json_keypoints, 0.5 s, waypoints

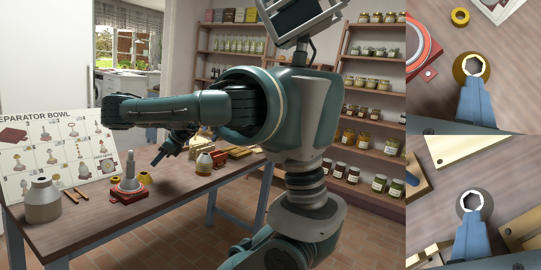R 507 -306 81, 55 -18 -81, -30 -95 0, 0. L 441 137 81, 47 33 -82, 56 -83 0, 0. Base. Camera -257 727 470, 61 -74 -28, -75 -65 10
{"right": {"points": [440.7, -284.6, 178.7, 510.3, -296.2, 81.1, 504.3, -315.2, 81.1]}, "left": {"points": [384.4, 97.3, 179.6, 446.6, 128.3, 81.2, 435.3, 144.8, 81.3]}, "base": [0.0, 0.0, 0.000]}

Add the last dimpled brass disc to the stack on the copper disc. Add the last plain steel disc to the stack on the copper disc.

{"right": {"points": [454.0, -288.0, 169.8, 523.9, -298.0, 72.0, 516.7, -320.5, 72.1]}, "left": {"points": [396.4, 104.9, 170.7, 459.7, 134.4, 72.4, 446.5, 153.9, 72.5]}, "base": [0.0, 0.1, 0.000]}
